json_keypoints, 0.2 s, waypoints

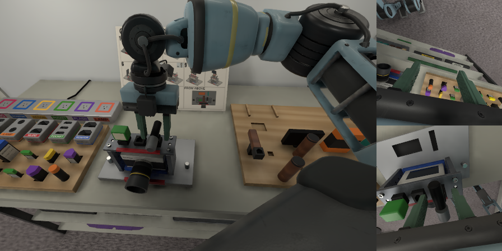R 466 -78 164, -17 12 -98, -52 -85 -2, 46. L 367 271 270, 0 0 -100, 42 91 0, 70. Base. Head -27 47. Camera 202 -36 463, 61 -31 -73, -45 -89 0
{"right": {"points": [485.6, -92.9, 281.4, 482.7, -49.8, 164.7, 448.3, -106.1, 163.4]}, "left": {"points": [367.6, 271.3, 390.4, 386.4, 312.1, 270.4, 348.4, 230.8, 270.4]}, "base": [0.0, 0.0, 0.000], "head": [-0.465, 0.812]}

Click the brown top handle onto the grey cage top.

{"right": {"points": [484.6, -92.4, 292.4, 481.8, -49.4, 175.7, 447.4, -105.6, 174.4]}, "left": {"points": [367.6, 271.3, 390.3, 386.3, 312.1, 270.3, 348.3, 230.9, 270.3]}, "base": [0.2, 0.2, 0.000]}
